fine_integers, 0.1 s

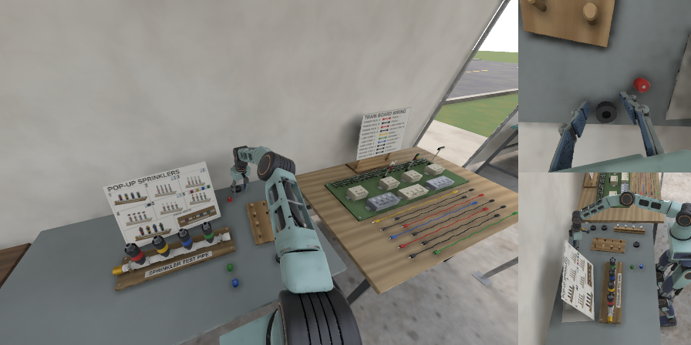R 745 -39 29, 15 6 -99, -34 94 1, 69. Base. Camera 1 106 755, 74 -27 -62, -34 -94 0
74481,-3866,2889,-5100,29415,510,6927,0,0,0

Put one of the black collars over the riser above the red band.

75180,-3693,2989,-4309,29413,496,6927,-8,-6,0
